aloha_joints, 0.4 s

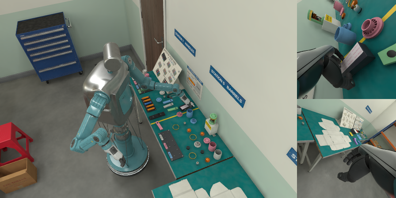R joints -22 50 63 132 59 -101 23, 288 -521 330, 1 0 -100, 91 -42 1, 38, tips 15 20 125, 21 73 125, 4 73 125. L joints 25 13 -1 68 22 -48 -48, 574 327 17, 21 32 -92, -84 54 0, 27, tips 14 -20 107, 16 -79 109, 6 -45 63. Torso joints 398. Base. Camera 740 -1075 1536, -26 65 -71, 95 30 -7
[0.430, 0.224, -0.012, 1.193, 0.376, -0.834, -0.841, 0.28, 0.014, -0.020, 0.107, 0.016, -0.079, 0.109, 0.006, -0.045, 0.063, -0.376, 0.867, 1.096, 2.306, 1.025, -1.762, 0.396, 0.40, 0.015, 0.020, 0.125, 0.021, 0.073, 0.125, 0.004, 0.073, 0.125, 0.398, 0.000, 0.000, 0.000]

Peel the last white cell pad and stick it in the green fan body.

[0.395, 0.213, -0.011, 1.244, 0.350, -0.851, -0.815, 0.12, 0.018, -0.038, 0.102, 0.020, -0.054, 0.098, 0.006, -0.045, 0.063, -0.377, 0.864, 1.101, 2.305, 1.027, -1.762, 0.392, 0.40, 0.015, 0.020, 0.125, 0.021, 0.073, 0.125, 0.004, 0.074, 0.125, 0.398, 0.000, 0.000, 0.000]
